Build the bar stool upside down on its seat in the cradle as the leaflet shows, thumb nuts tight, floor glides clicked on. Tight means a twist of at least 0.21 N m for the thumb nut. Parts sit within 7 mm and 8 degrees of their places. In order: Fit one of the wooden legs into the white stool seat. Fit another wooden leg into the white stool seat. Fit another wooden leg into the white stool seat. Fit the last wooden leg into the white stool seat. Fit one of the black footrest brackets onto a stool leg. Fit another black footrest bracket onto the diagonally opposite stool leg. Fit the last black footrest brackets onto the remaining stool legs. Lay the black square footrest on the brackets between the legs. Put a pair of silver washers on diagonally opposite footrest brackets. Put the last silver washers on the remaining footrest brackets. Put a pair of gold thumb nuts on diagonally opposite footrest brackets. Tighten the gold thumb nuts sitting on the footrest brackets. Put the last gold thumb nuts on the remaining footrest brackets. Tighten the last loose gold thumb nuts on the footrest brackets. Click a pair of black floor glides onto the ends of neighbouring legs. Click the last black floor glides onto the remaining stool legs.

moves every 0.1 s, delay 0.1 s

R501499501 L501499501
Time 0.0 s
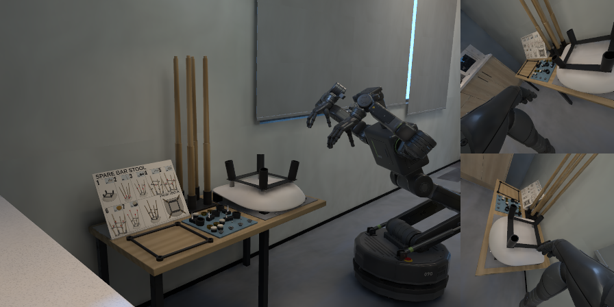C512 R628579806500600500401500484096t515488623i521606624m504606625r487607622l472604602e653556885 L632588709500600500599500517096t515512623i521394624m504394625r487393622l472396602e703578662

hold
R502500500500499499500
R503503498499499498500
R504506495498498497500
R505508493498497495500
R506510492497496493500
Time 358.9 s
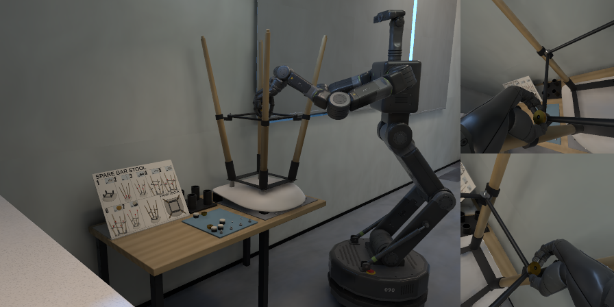C512 R547556824500600503411499546022t515531623i524569625m506567624r490540561l479540556e637537841 L544556737500600496593498463024t516474625i524435625m506434625r491460566l479461560e621540685

R501498501500495500500t500499500i500501500m500502500r500500502 L501498501501495500500m500496500
R502498501500467499500t500499500i500502500m500502500 L502498502500468501500i500498500
R503498501500450498500e513504531 L503499502500450502500
R502499501500443498500 L502499502500443502500t500499500
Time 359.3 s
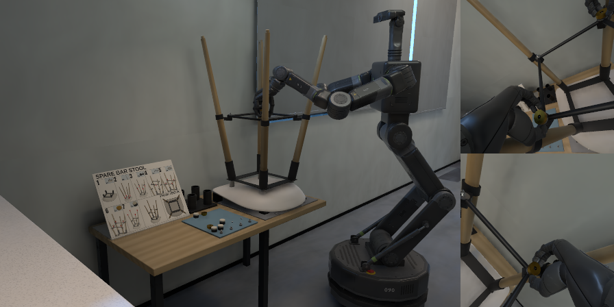C512 R547556824500600503412499547026t515529623i524571625m506569625r490540563l479540556e636537841 L544556737500600496592498462032t515477624i523430625m507430625r491460566l479461560e621540684

R501499501500442498500 L501499501500442502500t500499501
R500499500499443498500 L500498500499443502500e490488542
R500498499499454499500t501499501i500496500m500501500r500500503l500499503 L500498499499453502500t500497500i500505500m500505500
R501498499499475500500 L501498499499474501500t500496499i500502500m500502500
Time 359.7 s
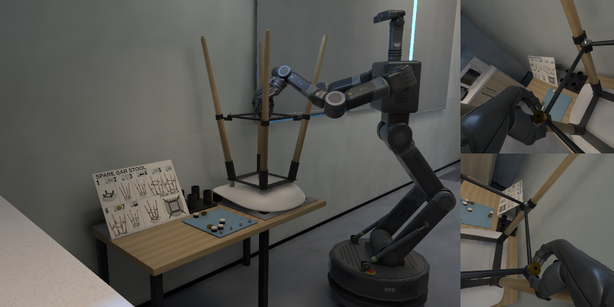C512 R547556824501600505404503471027t514529623i524571625m506570625r490540563l479540557e639535849 L544556738500600497592501538032t515477624i523430625m507430625r491460566l479461560e618539697

R502498498499502501500i500496501 L502499499499501500500t501483495i499508498m499508497r500500499l500500498
R502499498500529501500t500505499i500498500m500497500 L502499499500529499500t503471490i499513496m499513495r500500497
R502499499500547502500t502520493i499491497m499490497r500500498l500501498 L502499498500547499500t503471489i499514496m499515494l500500497
R502499499500555502500t503531488i498486495m499485495r500500497l501500497 L501498498500555498500t502475490r500500497
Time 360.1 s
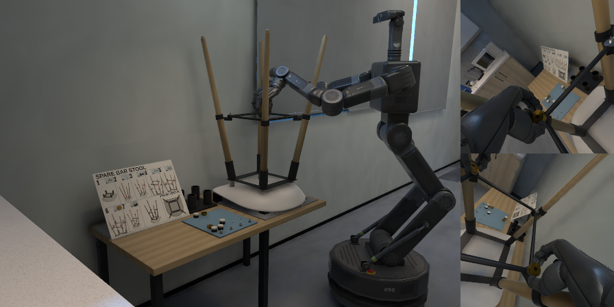C512 R547556824501600504406502466026t515529624i524568626m506570625r490540566l479539559e639535849 L544556738500600497590501544020t516469623i523435625m506433624r491460564l479461558e618538698

R501498499500557502500t504524491m500489496r500500497l501501497 L501498498500558498500t500477491i498512496m500513495r500500497l501499498e506499465
R500498499500558502500t503521492m500489496r500500497l501501497 L500498499501559498500t499480493i498510497m500511496l501499498
R500498500501550502500t502513496i499491498m500493498r500500499l500500499 L500498499502549499500t499488496i499506498m500506498l500500499
R501498500501529501500t500503499i500499500m499499500r500500501l500499501 L500498500502529500500t500498500i500501500m500501500r500500501l500501501
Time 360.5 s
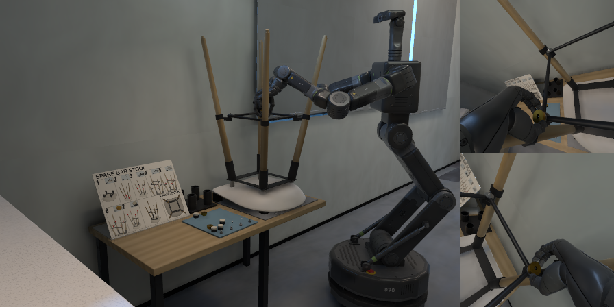C512 R547556824500600503409499542020t515533623i524568625m506567624r490540562l479540556e637536842 L544556737501600495595498467020t517469623i523435625m506433625r491460561l479460555e621539685

R501498501501501500500t500500499i500501500m500501500r500500502 L501498500501501501500t500501500i500499500m500499500
R502498502500472499500t500499500i500502500m500502500 L501499501500473501500t500501500i500499500m500499500l500500501
R502498502499453498500t500499500i500502500m500502500l500500501 L502499501499453501500t500501500i500498500m500498500
R502499501499444498500 L502499502499444502500t500501500
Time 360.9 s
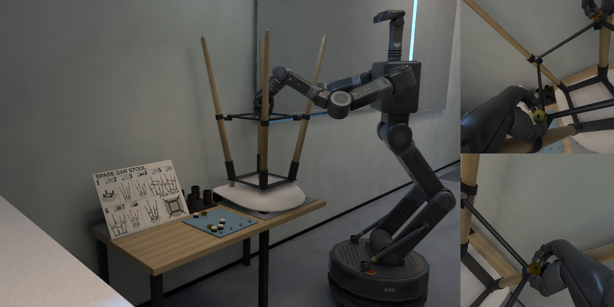C512 R547556824500600504414498550024t514531623i524571625m506569625r490540563l479539557e636536840 L544556737500600497591499459024t517471624i524433625m506431625r491460562l479461556e621539683

R501499500499442498500m500500499 L501498501500442502500m500499499
R501499500499442499500 L500498500500443502500
R501498499499450500500t501498501i499496500m501501501r500500503l500500502 L500498499499451502500t498500501i500503500m500504500r499500504l500501503
R501498498499471500500i499495500m501502501 L501499500499471501500m500503501
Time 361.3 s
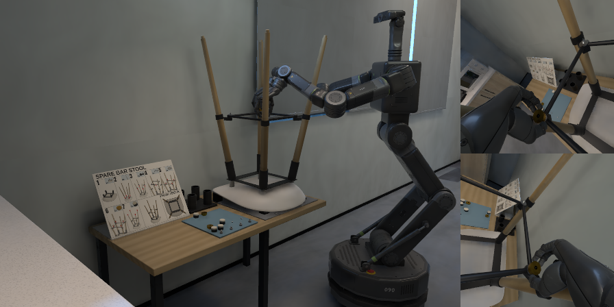C512 R547556824501600504403502475026t514530623i524572625m506570624r490540563l479539557e639535848 L544556738500600498593500536026t517472624i524432625m506430624r491460562l479460556e618539696

R501498498499496500500i499499500m500501501 L502499499499496500500i500499500m500504500
R502498498500524501500t501514496i499493498m500493498r500500499l500500499 L502499498500524499500t500491498i499503499m500503499
R502498499500544502500t503527490i499487496m499487495r500500497l501500497e504509503 L502499498500544498500t502480493i498509497m500508496r500499498l501499498e506507464
R502499498500554502500 L502499499500554498500t501483494i499509498m500507497r500500497
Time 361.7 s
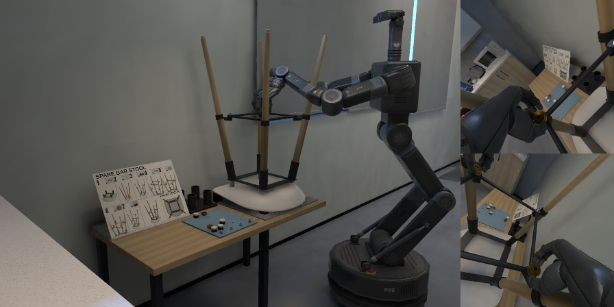C512 R547556824501600503407502463024t515530624i523569625m506569625r490540566l478539559e639535849 L544555738500600497588501547024t516472624i524433625m506432625r490460566l478461559e618538699

R501498499500556502500t505525490i498485495m499488496r500500497l501501497 L501499499500557498500t500485495m500508497r500500497l501499497
R500498499500558502500t504522492i497485496m500490497r500500497 L501499500501559498500t499485495i499509498r500500497
R500498500501554502500t503515495i498490497m500493498r500500498l500500499 L501498500501554499500t500489497i499506499m500506499r500500498
R501498500501534501500t501505499i500497500m500499500r500500501l500499501 L501498500502534500500t500497499i500501499m500502499r500500501l500500501
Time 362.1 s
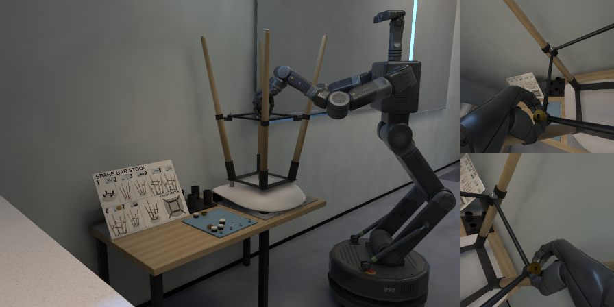C512 R547556824500600503408499538020t514533623i524569625m506566624r491540562l479540555e637536843 L544556737501600495596498472021t517469624i524434625m506433624r490460562l479460556e621539685

R502498501501507500500t500500499i501501500m500501500r500500502 L501498500501507500500t500501500i500499500m500499500
R502498502500477499500t500499500i500502500m500502500 L501499502500477501500i500498500m500498500
R502499502500456498500i500502500m500502500 L502499502500456501500t499501500i500498500m500498500
R502499501500444498500 L502498502500445502500t500501500
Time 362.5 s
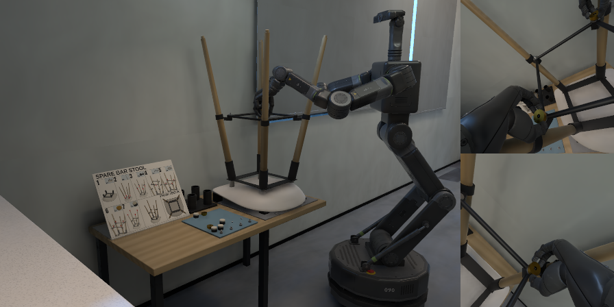C512 R547556824500600504416498553024t514531623i525571625m506568624r491540563l479539556e636535840 L544556737500600496590498456025t517471624i524432625m506431625r490460563l479460557e621539684

R502499500499442498500 L501498501500443502500m500499500
R501499500499442498500m500500499 L500498501499443503500e491491539
R500498500499447499500t501497501i499496500m501502501r499500503l500500503 L500499499499447502500t498500501i500501501m500502501r500500503l500501503
R500498499499466500500t501501500i499497499m501500500 L501498499499466502500i500503501m500504501
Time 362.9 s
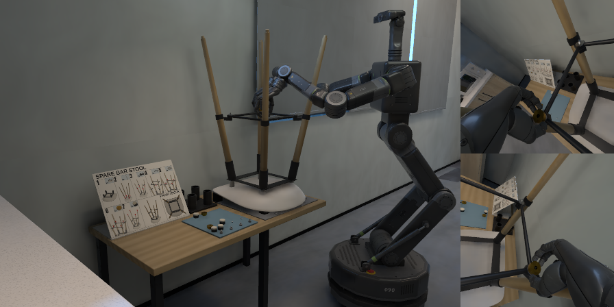C512 R547556824501600504402502478025t514531623i525572626m506570624r491540563l479539556e639535849 L544556738500600497595501532027t517472624i524431625m506429625r490460563l479460557e619539695

R501498498499490501500t502515496i498491498m500493499r500501500l500501501 L502498499499490500500m500505500
R502498498500519501500t503528489i498487496m499486495r500500497l501501498 L502498498499519499500t501487496i499507498m500506497r500500499l500500499
R502498498500541501500t503523492i498489497m500490497r500500497 L502499499500541498500t502481494i498508497m500507496r500500497l501500497
R502498498500553502500t502518494i499490498r500500497l501500498e500507496 L501499498501553498500t501488497i499505498m500504498e507507460
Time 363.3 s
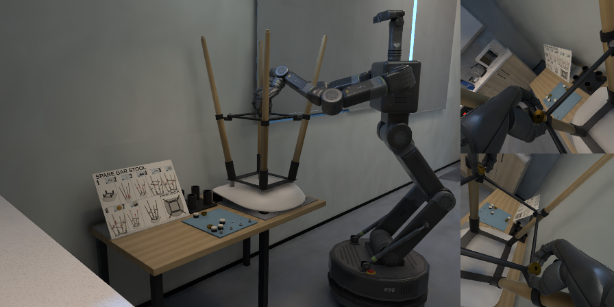C512 R547556824500600504408502460022t514532623i524569625m506569625r490540564l479540558e639534849 L544556738500600496587502549023t515472624i524433626m506433625r490460566l478461559e618537699

R502498498500557503500t502518494i499489498m500490497r500500497l500500498 L501498499501557498500t500490497r500500497l501499497
R501498499500559503500t503519493i499489497l500500498 L501498499501558498500t499489497i499507498r500500497
R500498500500557502500r500500497l500500498 L501498500501557499500m500505499l501499498
R501498501500538501500t502516494i498491497m500491497l500501498 L500498500501539500500r500500497l500500498
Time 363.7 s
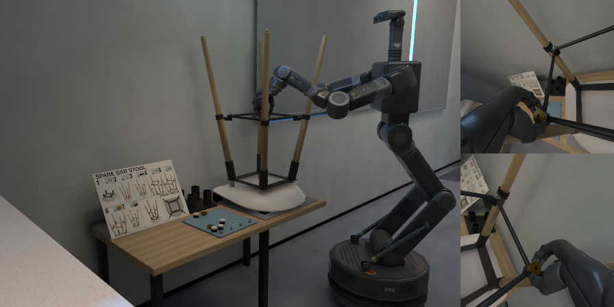C512 R547556824500600503406499535021t515533623i524568625m506569625r490540561l479540555e637536844 L544556737501600496597498476022t516470624i524433625m506433625r490460562l479460556e620539685

R502498501500516500500t502515495i498492498m500492497r500501497l500501498 Ll500500498
R502498502t502512497i498494499m500493498l500501498 L501497501501503500500m500504498r500499497l500500498
Rt501509497i499495499m500495498l500501498
R502499501501500500500t501510497r500501499 Lt500491498i499506499l500499498
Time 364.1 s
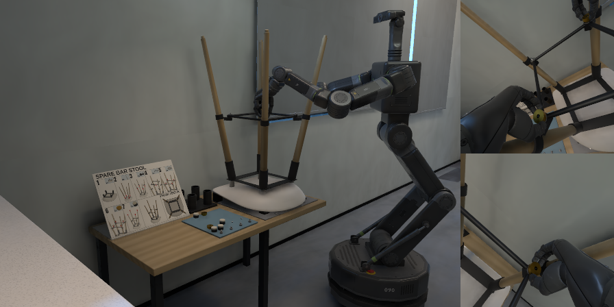C512 R547556824500600503423498564022t515532624i524569625m507569625r490541558l478541552e634534837 L544556737500600496583498444022t516470624i524433625m506433625r490460559l479460553e621538683

Rt501512497i499494499l500501499 Lr500499499
Rt501514496i499493499m499493498r499501499 Ll500499499
Rt501516495i499492498r499501499 Lt499491497m501503499r499499499l500499499
Rt501515495r500502499 Li500505499r499499499
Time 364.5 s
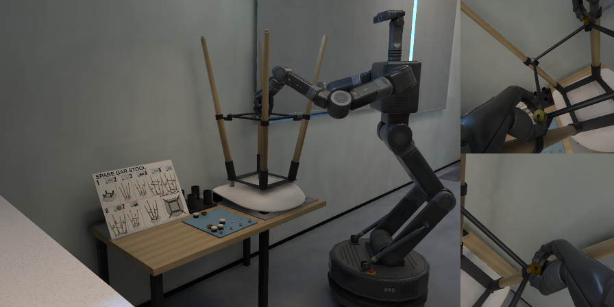C512 R547556824500600504423498564022t515532624i524569625m506569625r490542556l478542551e634534837 L544556737500600497583498445023t516471624i524433625m506433625r490458557l478459551e621538683

Rt501513496i499494498m500494498 L502498502t499492498i500504499m500502500r500499499
Lm500503499
Rt501510497i499496499m500495498 Lt500491498i499505499
Rt501508498m500496499 Lm500504499
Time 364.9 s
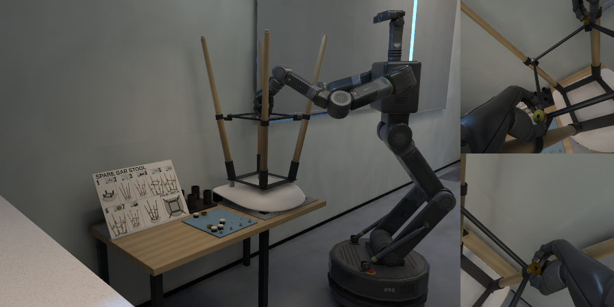C512 R547556824500600504423498564022t515532624i524568625m506569625r490543556l478542551e634534837 L544556737500600497583498445023t515471624i524433625m506432625r490457556l478458551e621538683

hold
Rt501509497 Lt500492498
Rt500505499i499498500m500498499 Lt500495499i500503499m500502499
Rt500501500i500499500m500499500 Lt500499500i500501500m500500499
R501499502499489500500t500499500i500501500m500501500 L502498501500489500500t500501500i500499500m500499500
R501499502499468499500t500499500i500502500m500502500 L502498501499469501500t500501500i500498500m500498500
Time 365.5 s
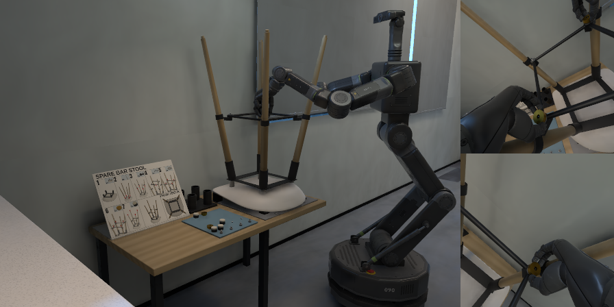C512 R547556823500600504422498563025t515530624i524569625m506569625r490543556l478542551e634534837 L544556737500600497584498446025t515472624i524433626m506432625r490457556l478458551e621538683

R502499502500451498500t500499500i500502500m500503500e513504531 L502498501499452502500t500502500i500497500m500498500
R502499502500444498500m500501500 L501498502499444502500t500502500i500497500m500497500
R501499500499443499500m500498500 L500499501500442502500
R501499499499443499500 L500500500499443502500
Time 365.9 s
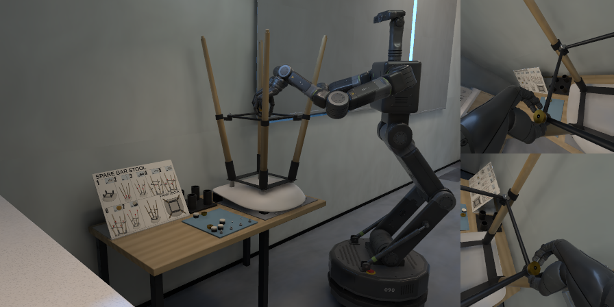C512 R547556824501600504400501503028t515529624i524572625m506572625r490543556l478542551e639536847 L544555738500600497600500508030t514474624i524430626m506429625r490457556l478458551e620539688

R501497498499451499500t500499500i499500500m500497500r500497511l501497509e497485503 L501499499499452502500t501498500i500505500m500505500r500502510l501503509
R501497499499472500500t500505499i499497500r500497510 L502498499499473501500
R501497499499499501500t501516496i499492499m500494498r500499505l501499504 L502499498499498500500m500505500
R502498498500527501500t502524492i499488497m500490496r500500497l500501498 L502499498499526499500t500496499i499501499m500501499e503503477
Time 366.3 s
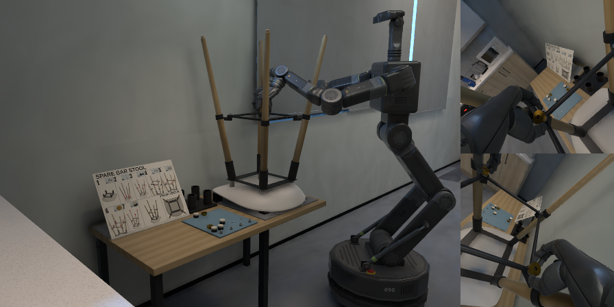C512 R547556825500600504413502451024t515531624i523570625m506569625r490540565l479539559e639532850 L544555738500600497582502557025t515473624i524434626m506432626r490460565l479461559e617537702

R502498498500545502500t502515495i499492498m500493497r500500497l501500497 L502499498500546499500t500499500m500501500
R501498498500554502500i499491498m499492498r500500497l500500498 L502499498500555498500t500501500
R501498498500557502500r500500497l500501498 L501499498500557498500t499496499i500503500m500503499
R500498499500558502500t502515496l500501498 L500499499501558498500t499489497i500506499m500506498r500500497l500499498
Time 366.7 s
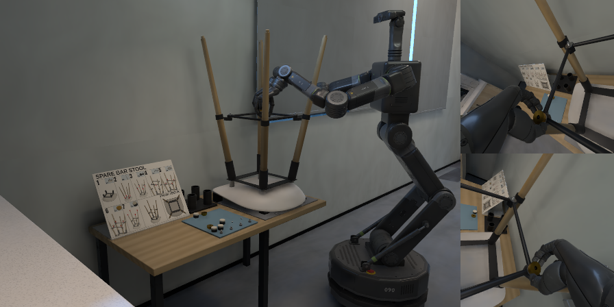C512 R547556824501600503401500511021t515533623i524569625m506568625r490541561l479540555e640535850 L544555738500600496600500499025t516473624i523433625m506432626r490459566l479461559e619539690

R500498500501551502500t502510497i499494498m500495498 L500499500502551498500t500491498i500504499m500504499r500500498l500500498
R501498500501530501500t500503500i500499500m500499500r500500501l500499501 L501498500501530500500t500499500i499500500m500500501r500500501l500501500
R502498501501504500500t500500499i500501500m500501500 L501498500501504501500t500502501i499498500m500498501l500500501
R502498502500475499500t500499500i500502500m500502500 L502499501500475501500t500503500i500498500m500497500l500500501
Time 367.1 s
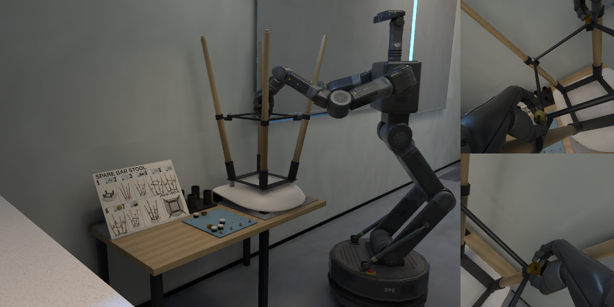C512 R547556823500600503422498563023t514531624i524570625m506568625r491541560l479540554e635533839 L544555737500600496584498446025t516473624i523433625m506433626r490460565l479462558e621538683

R502499502499455498500t500499500i500502500m500502500r500500501e513504530 L502499501500455501500t500503500i500497500m500496500
R502499501499444498500t500499500i500502500m500502500 L502499502500445502500
R502499500499442499500 L501498501500442503500i500499500m500499500
R501499499499444499500m501501500 L500498501499444502500t499501500e491490539
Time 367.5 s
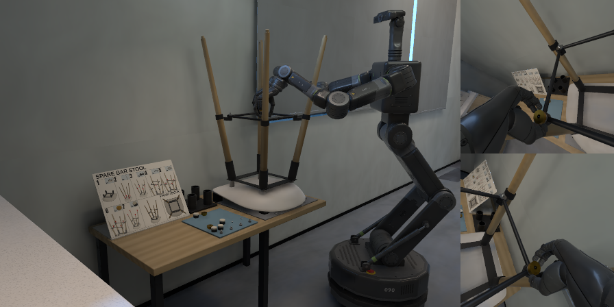C512 R547556824501600504400501506027t514530624i524573625m506571625r491540561l478540555e639534848 L544555738500600497600500504031t516476625i523430625m506429626r490459566l478461559e620540687

R500499499499449499500t501498501i499497500m501497500r499500505l500500505e498486503 L500498500499449502500t499496500i500502500m501504499
R500497499499468500500i499495500m501500500 L501498499499467502500t499495499m500503499
R501498499499491501500i500495500r500500504 L502499499499491501500t501483495i499507498m500508497r500500498l501499499
R502498498500519501500i500498500m500499500 L502499498500519499500t500499500i500501500m500501500r500501500l501500501
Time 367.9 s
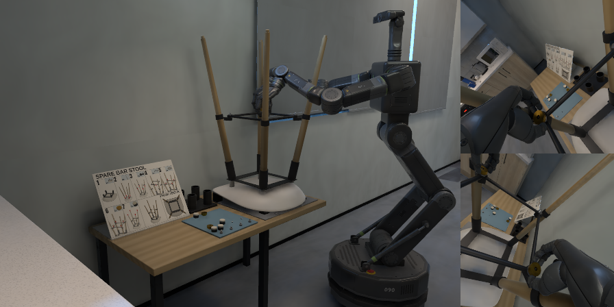C512 R546556824500600503413502451027t515528625i524570626m507571625r490540565l478539559e639530851 L544555738500600497582502558025t515472624i523432625m506432625r490459566l478461559e617536701

R503499499500541501500t500506498i500498499m499496499r500500499l501500499e503512499 L502499498500541498500t500492498i500503499m500505498r500500499l500500499
R502498499500553502500t501514496i499495498m499493498r500500497l501500497 L501498498500553498500t501482495i499508498m500510497r500500497l500500498
R501499499500557502500t501518494i499492498m500491497 L501499499500557498500t501475491i499512497m500513495
R500499499501558502500t503519494i498489498m500491497r500500497l501500497 L500499499501558498500t500478492i499510497m500511496r500500497l501499497
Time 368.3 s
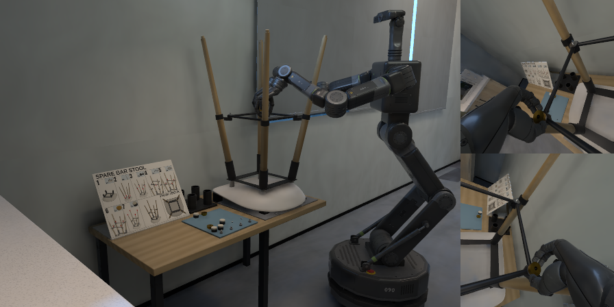C512 R547556824500600503400500505022t515532624i524569625m506569625r490540564l479540558e640534851 L544555738500600496600500505021t517470624i523435625m506433625r490460563l479461557e619539691

R500498500501556502500t502514495i499491498m500493497 L500498499501556498500t500483494i499508498m499509497
R501498500501538502500t501505498i499497499m500498499r500501500l500500501 L500498500501538499500t500494498i499503499m500504499r499500500l500500501
R501498501501513501500t500499500i500501500m500501500r500500502 L500498500501513501500t500501500i500499500m500499500r500500502
R502498502500482499500t500499500i500502500m500502500 L501499501501483501500t500501500i500499500
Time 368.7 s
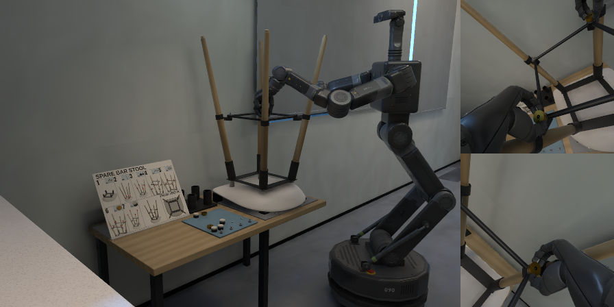C512 R547556823500600504422498563023t515531623i524569625m506568625r490541563l479540557e635533840 L544555737500600496584498446022t517470624i523435625m506433625r490460562l479460556e620538683

R502498502500459498500t500499500i500503500m500502500 L502499501500459501500t499501500i500498500m500498500
R502499501500446498500t500499500m500502500e514503531 L502499502500446502500t499501500i500498500m500498500
R501499500499443498500m499500500 L501498502499443503500t500501500
R501499500499443498500m500499500 L501498501499444502500e491492537
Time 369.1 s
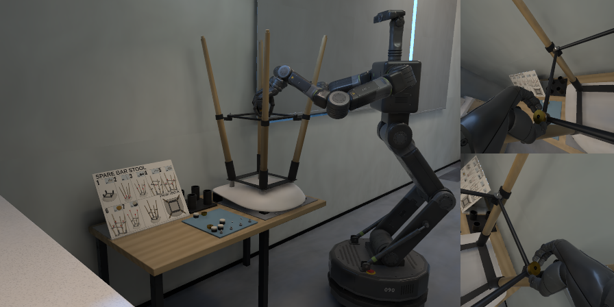C512 R547556824501600504401500513027t515530624i524572625m506571625r490540564l479540558e638534847 L544555738500600497600500499027t517472624i523432625m506430625r490460563l479461557e620539686

R501498499499445499500t500498501m500500501r500500502l500500502 L501499500499446502500t498501500r500500503l500500502
R501498499499460500500i500496501m501499501e497488501 L501499499499461502500t498500500i500499500
Ri500496500m500501500 Lt500485496i499506499m500507498r499500500l500500501
R502498499499512501500i499494500e501507499 L502498499500512499500t503471490i499514497m499515495r500500497l500500497
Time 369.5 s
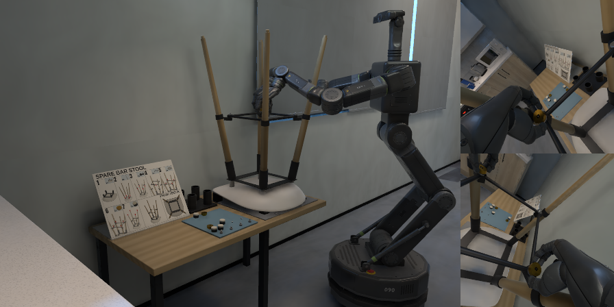C512 R547556824500600504413502451028t514528624i524570626m506571626r490540566l479539559e639531851 L544555738499600497582502558027t515472624i523431625m506430625r490460566l479461559e617536700

R502498498500538501500t501504499i499498499m500497499 L502498499500538498500t504465484i498518494m499518492r500500497l501500497
R502498498500553502500t501511497i499495498m500493498r500500498l500500498 L501498498500553498500t503470486i498515495m499518493r500500497
R501498499501557502500t502518494i499492497m500490497r500500497 L501498498500557498500t501473489m500517494r500500497l501499498
R500499499500558503500t503522492i498488497m500489497l501500497 L501498499501558498500t499477491i499513496m501513495l501499498e506499468
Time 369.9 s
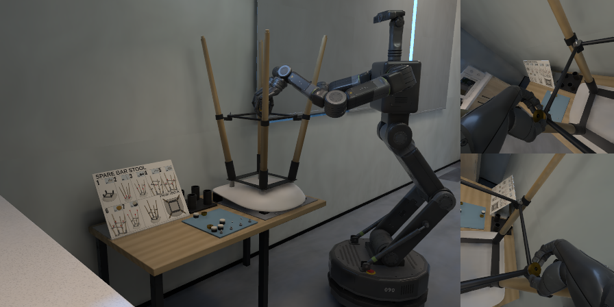C512 R547556824501600503400501501023t514531624i524568625m506568625r490540565l479540559e640534851 L544556738500600496600500509019t518467623i523434625m505432624r490460562l479461556e619538692

R500499500500558502500t503519493i498490497m500491497r500500498 L501498500501558498500t498482494i499509498m501510497r500500498l500500498
R501498500500542502500t501508498i499495499m500496499r500500499l500501500 L500498500501542499500t499491497i499504499m500505498r500500499l500501500
Rt500499500i500501500m500501500r500500501l499500501 Lt500499500i499500500m499500500r500500501l500500501
R501498502501488500500t500498500m500502500r500500502e503498509 L501499502501489501500t500500499i500499500m499499500
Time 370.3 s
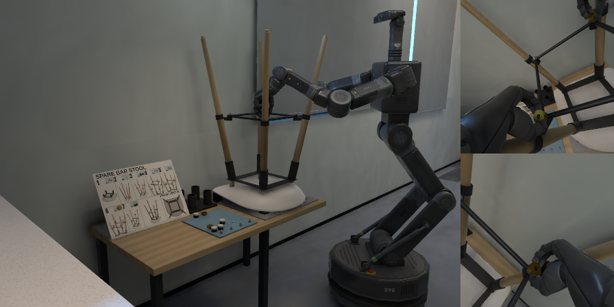C512 R547556823500600503422498563022t514531624i524568625m506568625r490540563l479540557e635533840 L544555737500600496584498446021t518469624i523434625m505433625r490460560l479460554e620537682

R501499502500463498500t500498500i500502500m500502500 L502499502500463501500t500500499i500498500m500498500l500500501
R502499502500448498500 L502499502500448502500t500501500i500497500m500498500
R502500500499442498500m500499500 L501499501500443503500m500498500
R501499500499442498500m500499500 L501499500500442503500
